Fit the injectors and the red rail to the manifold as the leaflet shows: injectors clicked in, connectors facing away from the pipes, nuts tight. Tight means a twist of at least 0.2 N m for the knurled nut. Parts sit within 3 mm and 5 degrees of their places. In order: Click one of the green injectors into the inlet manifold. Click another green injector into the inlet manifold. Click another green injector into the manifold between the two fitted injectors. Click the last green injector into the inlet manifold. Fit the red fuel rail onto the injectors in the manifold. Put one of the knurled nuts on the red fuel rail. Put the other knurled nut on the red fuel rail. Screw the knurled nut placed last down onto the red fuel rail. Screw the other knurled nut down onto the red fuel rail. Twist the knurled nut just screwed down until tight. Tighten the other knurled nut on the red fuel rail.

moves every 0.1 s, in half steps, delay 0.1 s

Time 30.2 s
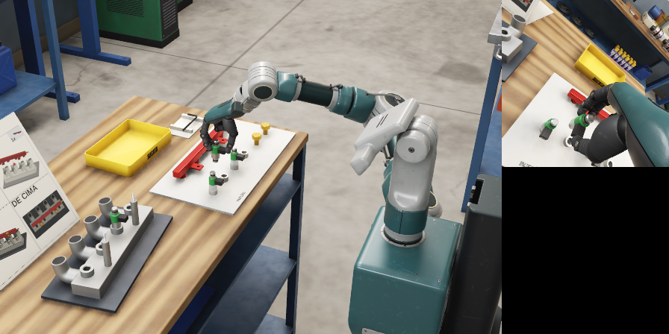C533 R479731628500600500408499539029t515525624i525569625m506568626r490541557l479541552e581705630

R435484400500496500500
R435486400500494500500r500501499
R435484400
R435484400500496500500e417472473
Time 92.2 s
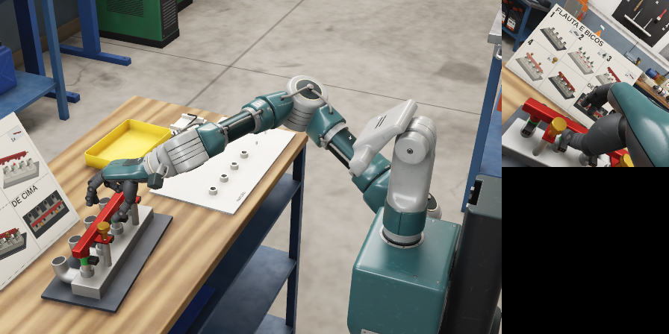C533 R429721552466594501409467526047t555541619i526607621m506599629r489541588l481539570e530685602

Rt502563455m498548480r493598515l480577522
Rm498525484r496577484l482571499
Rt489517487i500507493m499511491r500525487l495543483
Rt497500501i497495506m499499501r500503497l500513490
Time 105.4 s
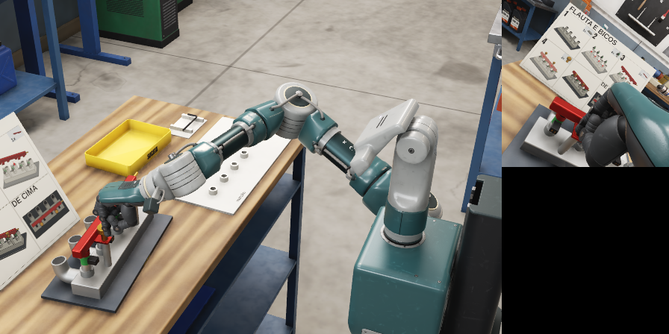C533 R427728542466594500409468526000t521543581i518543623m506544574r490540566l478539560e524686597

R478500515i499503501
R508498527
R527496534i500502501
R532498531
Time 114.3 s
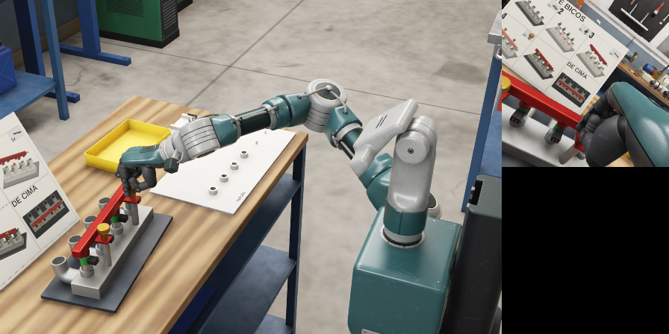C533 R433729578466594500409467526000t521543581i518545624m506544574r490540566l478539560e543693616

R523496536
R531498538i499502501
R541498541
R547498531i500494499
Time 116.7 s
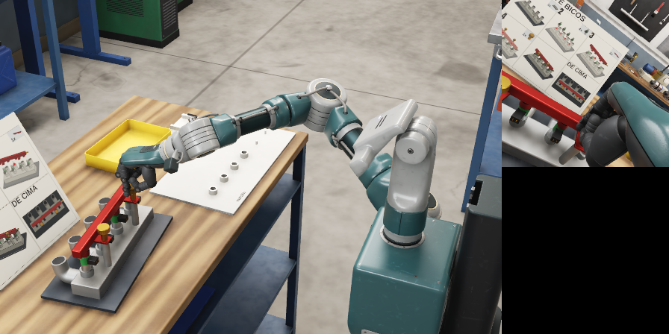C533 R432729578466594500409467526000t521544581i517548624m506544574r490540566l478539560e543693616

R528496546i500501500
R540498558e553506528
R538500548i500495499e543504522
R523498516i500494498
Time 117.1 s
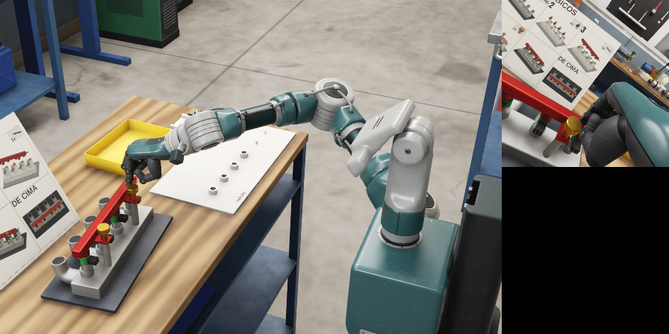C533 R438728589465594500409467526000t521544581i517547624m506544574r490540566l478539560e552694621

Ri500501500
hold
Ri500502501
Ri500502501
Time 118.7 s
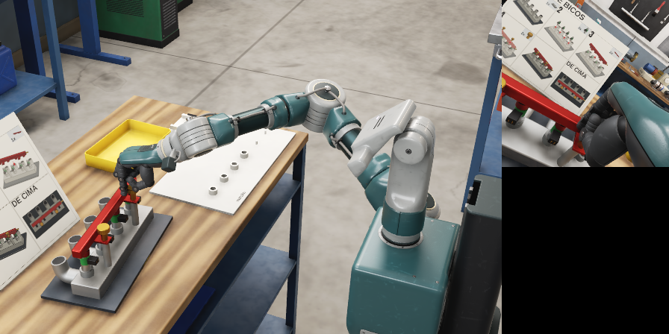C533 R433729580466594499409467525000t521544581i517551625m506544574r490540566l478539560e545693617

R538498533i500498500
R552498522i500495499
R542498496i502488497
R511498471i501493498
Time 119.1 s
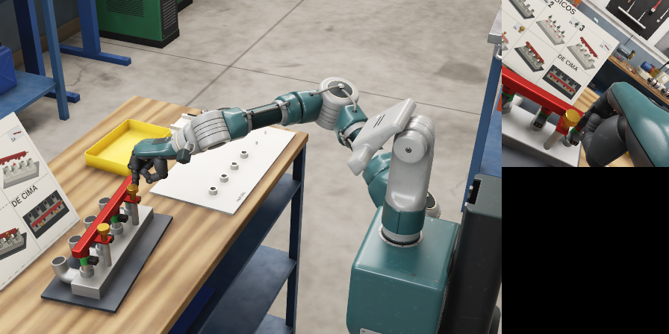C533 R441729586465594500409467526000t521544581i517551626m506544574r490540566l478539560e552694621

R479500461i500497499
R470502459i500501500
R463500469i499504502e464492479
R453500485i498509503e463492478
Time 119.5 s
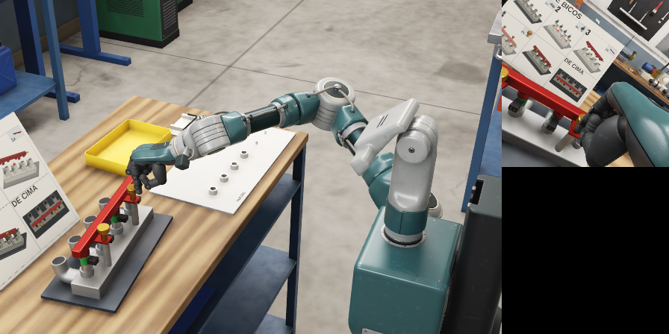C533 R437728578466594500409467526000t521543581i518541622m506544574r490540566l478539560e546693617

R461498507i498509503
R493500523i499506502
R522496532i500500501
R530496532i500498500
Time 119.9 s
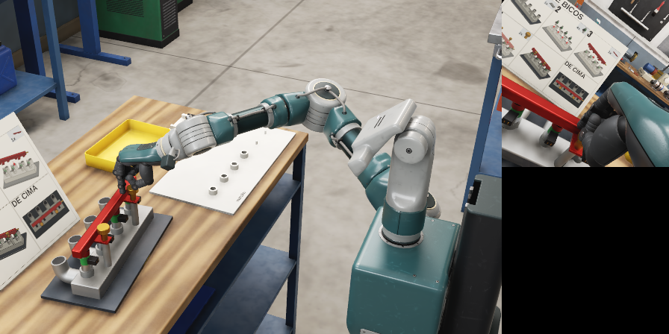C533 R433729582466594500409467526000t521544581i516553626m506544574r490540566l478539560e545693617

R536498525
R548500513i501491497
R540498490i502490497
R511498471i501493498
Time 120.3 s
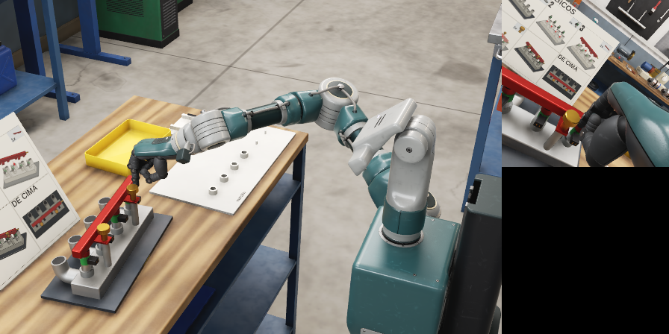C533 R440728586465594500409467526000t521544581i517549625m506544574r490540566l478539560e551695621

R482500462i500499500e473490484
R472502460i500501501e466488480
R465500468i499504502
R453500485i498509503
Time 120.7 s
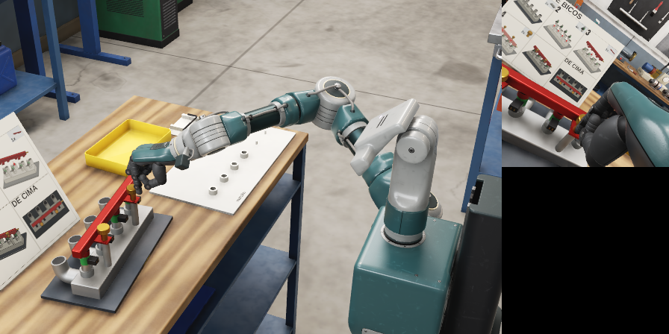C533 R438728579466594500409467526000t521543581i518541622m506544574r490540566l478539560e548693618

R461500507i498509503
R493498523i499505502
R524496537i500499500
R543496549i500498500
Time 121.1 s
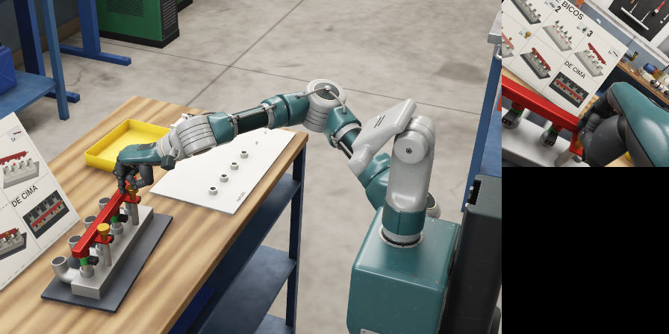C533 R433728582466594500409467526000t521544581i516554626m506544574r490540566l478539560e546694617

R539498546i501496499
R526498523i501492498
hold
Ri500499500
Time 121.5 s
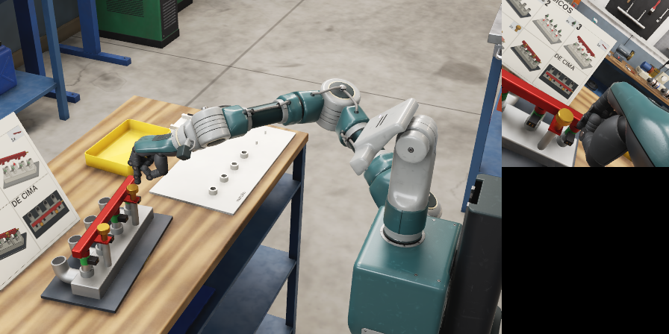C533 R439728589465594500409467526000t521544581i517547624m506544574r490540566l478539560e552695621

hold
hold
R503478496e500486496
R501458493499498498500e500474491
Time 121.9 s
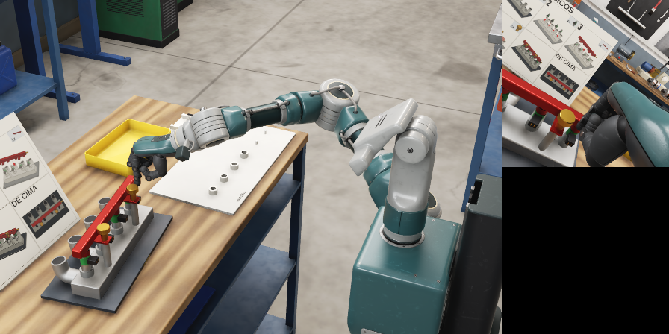C533 R438727589466594500409467526000t521544581i517547624m506544574r490540566l478539560e552694621

R499456487503482492500e496480491
R495472485506464484500e488494493
R492484484509450481500e481502491
R493488481510446478500
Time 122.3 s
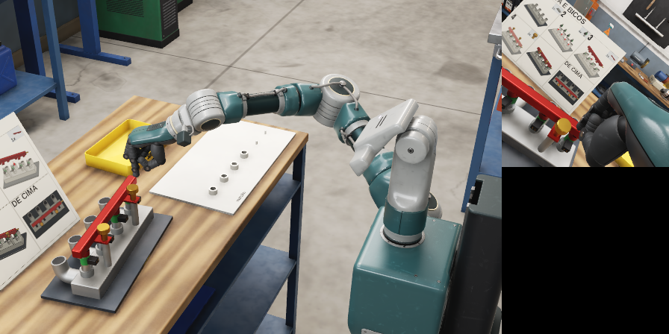C533 R438721586473596497404474510000t521544581i517547624m506544574r490540566l478539560e551692619

R493490477510444478500
R495492476510444478500
R494494478509452481500
R496496482507462486500
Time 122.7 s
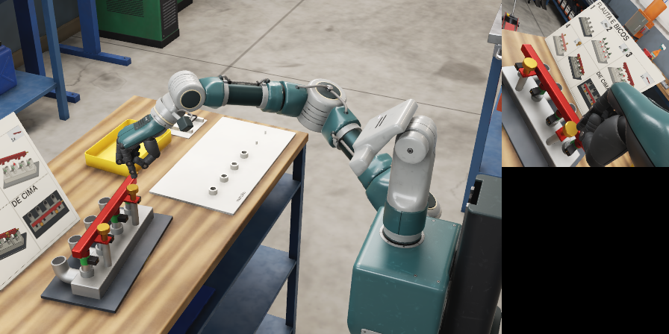C533 R437719582492600497406491467000t521544581i517547624m506544574r490540566l478539560e540693614

R499498489503478492500
hold
hold
hold
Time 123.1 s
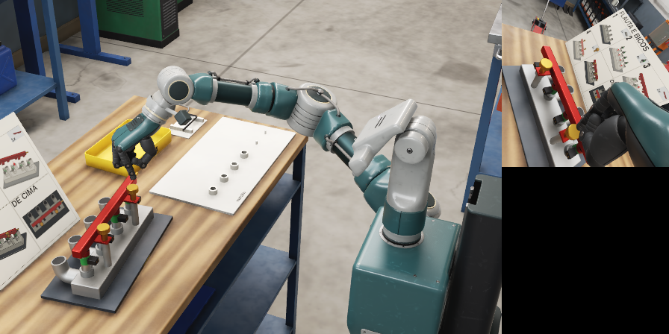C533 R437719581496600497409495458000t521544581i517547624m506544574r490540566l478539560e537694612

Ri500502501
Rt499501507i499510503m500500504
Rt498494527i499527505m499505522
Rt496470542i503545503m499528544
Rt495447534i504546498m500552544
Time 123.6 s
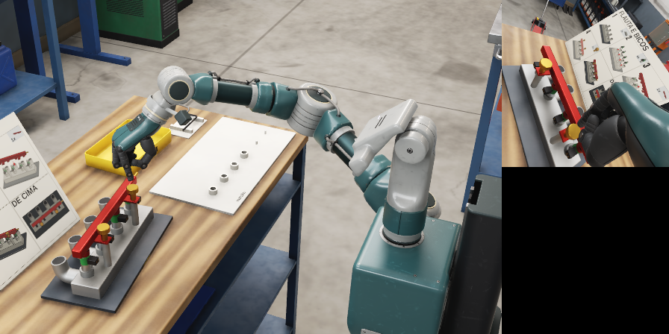C533 R437719581496600497409495458000t520542598i516565628m505545589r490540566l478539560e537694612

Rt496453516i505531496m501555526l501500500
Rt498471500i505517496m501537507
Rt499489498m501516500
hold
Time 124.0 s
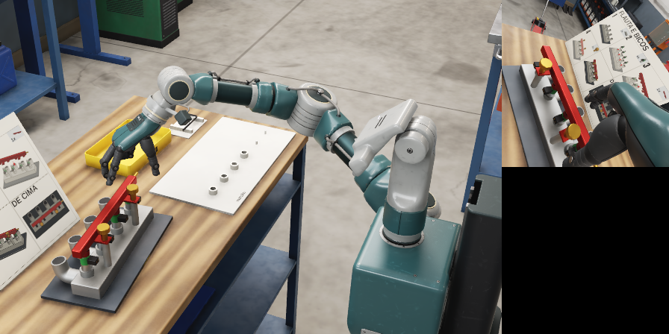C533 R437719581496600497409495458096t515491624i523605625m506603626r490540566l479539560e537694612

hold
R501500497t500504501i500497501m500498500
R501504497t500510502i500492501m500492500
R501506497t500515501i500489501m500488500
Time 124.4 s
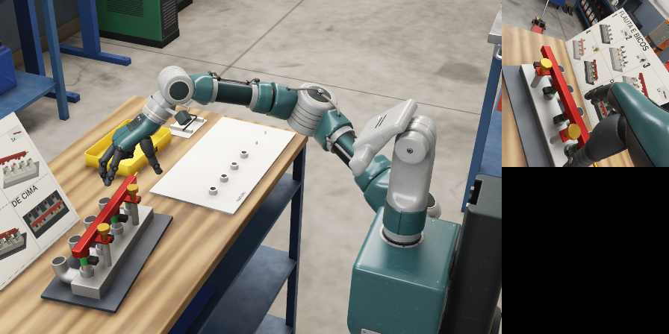C533 R437719581496600497409495458096t515488623i524605624m506605625r490540566l479539560e537694612

R502506499503498501500i500488500m500488500
R502504499i500489500m500488500
R501504497i500489500m500488500
R501506497t500501498i500488500m500488500
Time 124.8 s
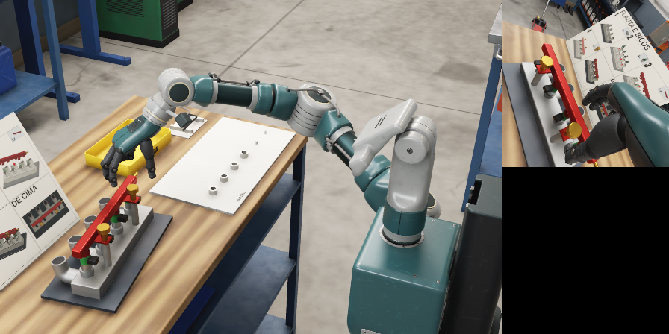C533 R437721582495600498410495457071t515505626i524590625m506591625r490540566l479539560e537694612

R501506497t500507500i500489500m500488500
R501506497t500512500i500489500m500489500
R501504497t500512500i500495500m500495500
R501504497t500511500i500496500m500497500
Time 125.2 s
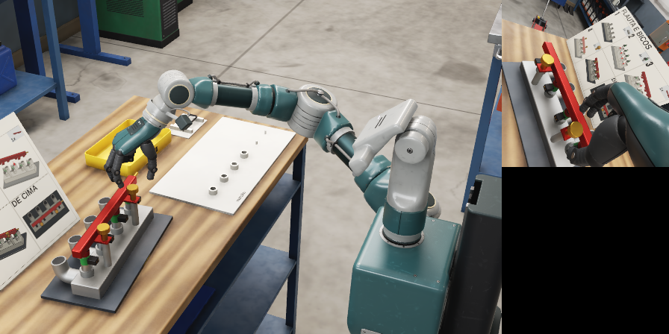C533 R437722582495600498410495457050t515510625i524576626m506575626r490540566l479539560e537695613

R502506499t500502499i500497499m500497499
R502512499t501510499i499492499m500492498r500500498l500501498
R501516497t500502500i500499500m500499500r500500501l500501500e501502502
R501520497t500508499i500497499m500498499r500500499l500500499
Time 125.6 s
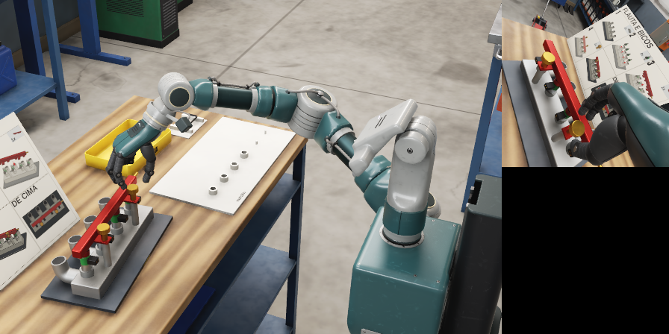C533 R437724582495600498410495457031t516522624i523569625m506568624r490540565l478539559e538696613

R501518497t499498501i501504501m500504501r500500501l500500501
R502514499
Ri500503501
R501500497t500499500l501500500
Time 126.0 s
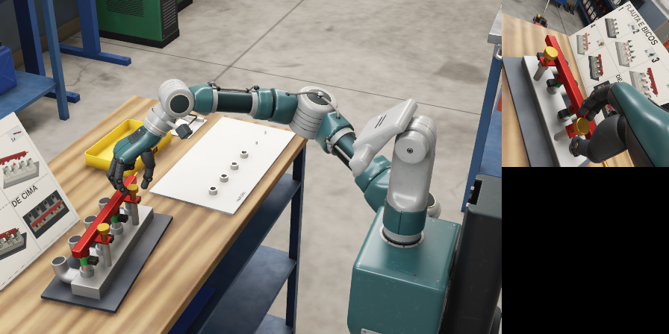C533 R437728582495600498410495457034t515522624i524571626m506571625r490540566l478539559e538697614

hold
Rt500505500i500496500m500497500
R501496497t500506500i500494500m500495500
Ri500494500m500495500
Rt500505500i500494500m500495500
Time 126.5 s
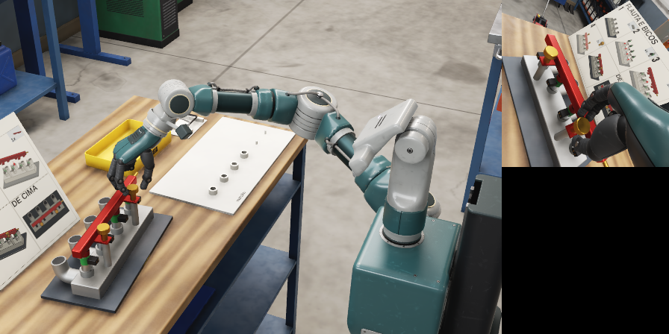C533 R436727582495600498410495457027t515526625i524567626m506569625r490540566l479539559e538697614

R503500496t500505500i500494500m500499500
R503502496t500505500i500499500m500501500
Rt500500499i500497499m500499499
Rt502514496i498490497m500490497r500500499l500500499
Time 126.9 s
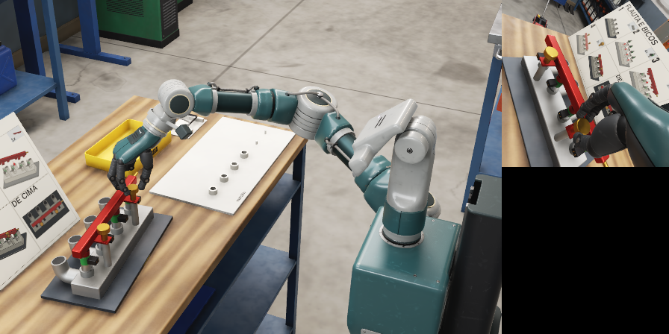C533 R437728582495600498410495457022t515530625i524565626m506568626r490540566l479539559e538697614

Rt503529488i497481493m499483493r500500497l500500497
Rt505539481i496477491m499478490
Rr500500497
R500498500500506500500r500500497l501501498
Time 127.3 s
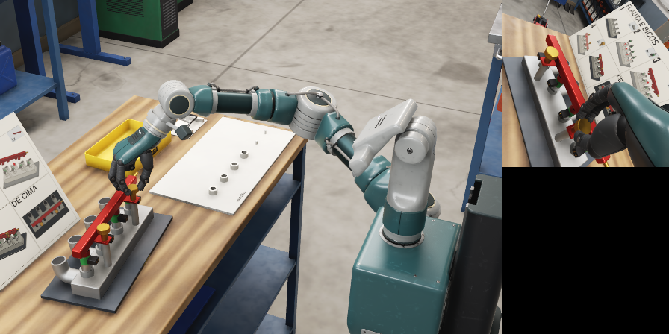C533 R437728581495600498410495457016t515532624i523562625m506566625r490540563l479539557e538697614

R500498500500536500500l501501498
R501498497500566500500r500500497l501501498
R500498496501584502500l500500498e508446485
R498496496501582502500r500501497l500500498
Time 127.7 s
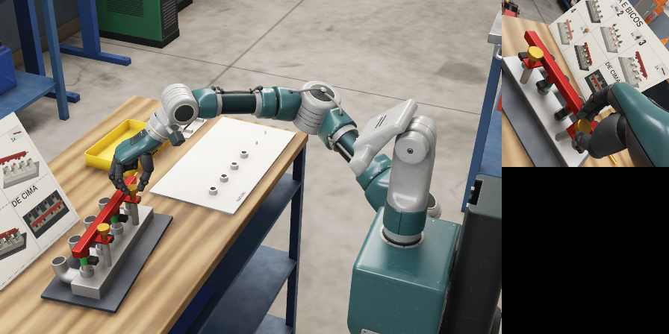C533 R436728581495600499401495486016t513533624i523562625m507566625r490540560l479540554e540693614

R499496498501554502500
R500496500501524502500t510537481i497481492m498478490r500501498l500501498
hold
Rt513538481r499501499
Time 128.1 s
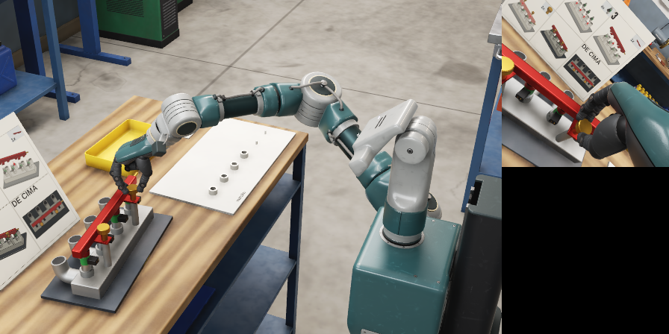C533 R436728581494600501402494518016t509533623i524560625m505567625r490541557l479541552e539686610

R501496502502506499500
R500496500502534499500
R499496498500558500500t513537481r500502499e477466465
R499496498501548502500
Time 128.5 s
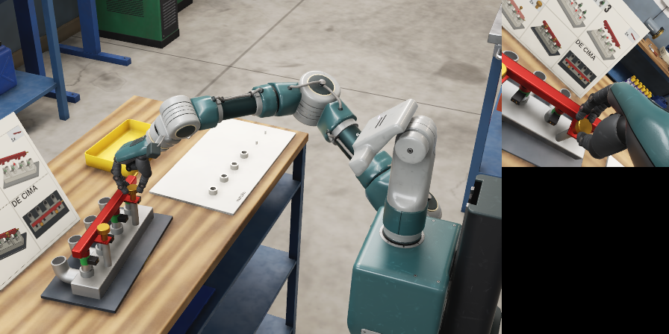C533 R436728581495600502405495532015t510533623i524560625m503566625r490542557l478541552e538685609

hold
R503496501500506500500t515538480i496481492
hold
R502496499502504499500
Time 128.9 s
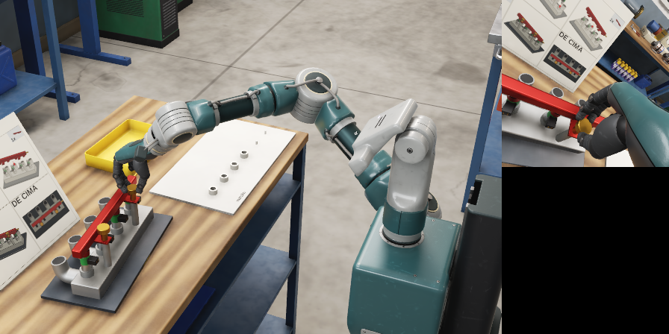C533 R436728581495600502411495546015t509533623i524560625m504566625r490543556l478541551e536681605

R502496499502518499500t516538480
R502496499500532500500
R502496499500528500500
hold
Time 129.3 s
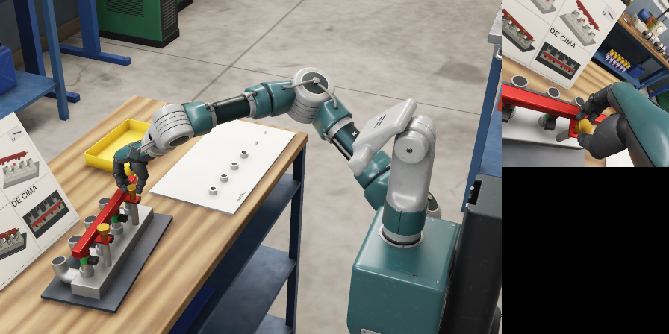C533 R436728581495600503418495557015t509533623i524561625m503566625r490543556l478541551e534680603

Rt518538480
hold
R502496499500506500500
R502496499500520500500
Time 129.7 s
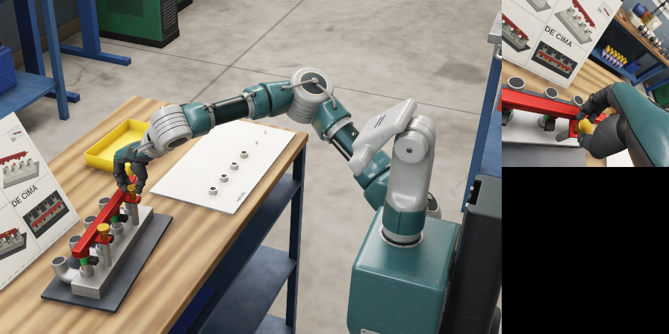C533 R436728581495600503419494559015t509533623i524561625m504566625r490543556l478541551e534680602

R502496499502532499500
R502496499502528499500t519538479i496479491
hold
Rt513536481m502477489
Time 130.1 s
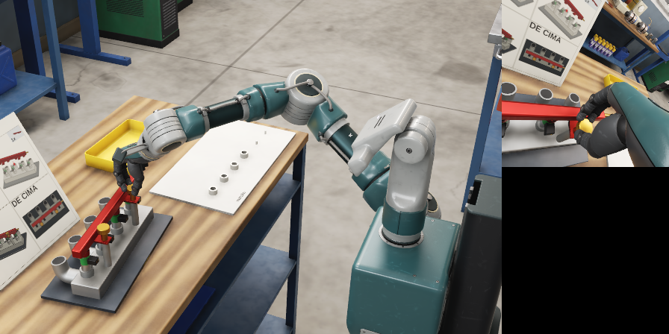C533 R434728581496600505430494571000t527553616i520558624m503563624r490543556l478541551e530679599

Rt494515492m502481491
Rt493508496i500482492
R515492489t492500501i501487495m499490495r500499502l500500501
R514492487t491480508i503500499m500502499r500496504l501499504
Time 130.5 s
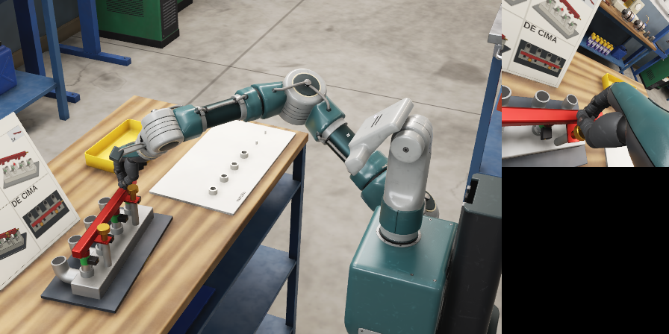C533 R434728582495600504431494572000t528559613i519558624m506560624r490543556l478541552e531679599

R512492488t489467511i503511501m500511502r500498508l501498507
Rt489467510i502513500m500511501r500499505
Rt490468507i502512500m500510501r500500503l500499504
R497508495t492473504i502506500m500504500r500500502
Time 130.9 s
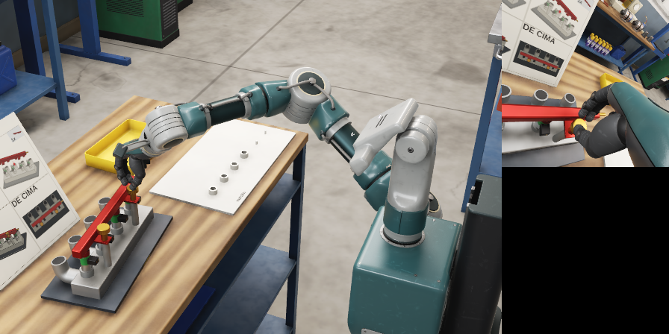C533 R436726581495600505431493572022t519533622i522570625m506570625r490540563l479539558e531678599

R496486497t496491501i501501500r500500502e498492492
R502462495500498500500t500501500m500499500r500500502
R501448488500492500500t502506500m500499500
R500452480500484500500i500499500r500500501
